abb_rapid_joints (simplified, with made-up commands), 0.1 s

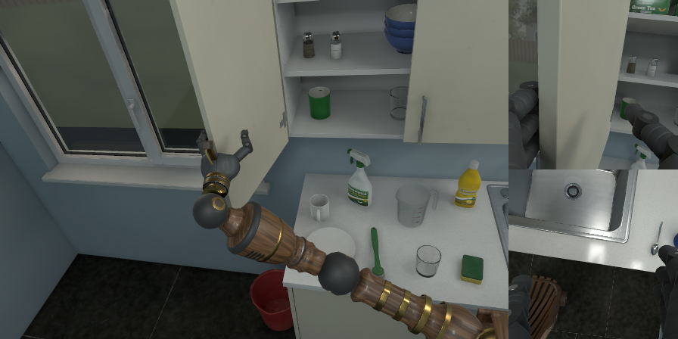R joints 25 109 134 -76 77 -61, 419 -370 1253, 41 1 -91, 22 -97 9, 126, tips 0 -75 145, 23 74 147, 0 74 147, -23 74 147. L joints 125 69 40 -128 89 -135, 359 858 1643, 99 10 12, 10 -99 3, 66, tips 0 43 145, 23 -42 147, 0 -42 147, -23 -41 147. Torso joints 787. Camera -411 510 2221, 72 27 -64, 23 -96 -15
T_ROB_R: MoveAbsJ [24.5,108.9,134.0,-75.6,76.8,-61.4], v10, fine, tool0;
T_ROB_R: g_MoveTo 126.1;
T_ROB_R: Set_thumb [0.0,-75.3,145.1];
T_ROB_R: Set_index [23.0,73.6,146.7];
T_ROB_R: Set_middle [0.0,73.6,146.7];
T_ROB_R: Set_ring [-23.0,73.6,146.7];
T_ROB_L: MoveAbsJ [124.5,69.1,40.3,-128.2,89.4,-134.8], v10, fine, tool0;
T_ROB_L: g_MoveTo 66.5;
T_ROB_L: Set_thumb [0.0,42.6,144.9];
T_ROB_L: Set_index [23.0,-41.8,146.9];
T_ROB_L: Set_middle [0.0,-41.6,146.8];
T_ROB_L: Set_ring [-23.0,-41.3,146.8];
Set_torso [786.6];

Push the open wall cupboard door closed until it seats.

T_ROB_R: MoveAbsJ [25.1,107.5,134.0,-76.2,78.1,-61.3], v60, fine, tool0;
T_ROB_L: MoveAbsJ [116.3,71.4,50.9,-120.3,92.1,-126.1], v500, fine, tool0;
T_ROB_L: g_MoveTo 66.3;
T_ROB_L: Set_thumb [0.0,42.4,145.0];
T_ROB_L: Set_index [23.0,-41.2,146.8];
T_ROB_L: Set_middle [0.0,-41.3,146.9];
T_ROB_L: Set_ring [-23.0,-40.8,146.8];
